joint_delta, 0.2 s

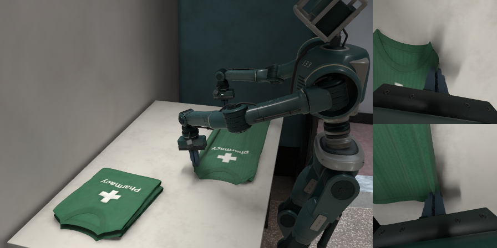R joints 44 46 -31 47 52 -93 -100, 468 -529 840, -16 0 -99, 99 -7 -16, 4. L joints 72 11 -97 55 -92 79 -50, 521 82 841, -16 1 -99, 98 -7 -16, 4. Torso joints 463. Base. Camera 256 1462 1658, 20 -89 -41, -98 -21 -1

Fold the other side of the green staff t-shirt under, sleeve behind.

R549466479411478507468496 L492466505423514513455496 B500500500
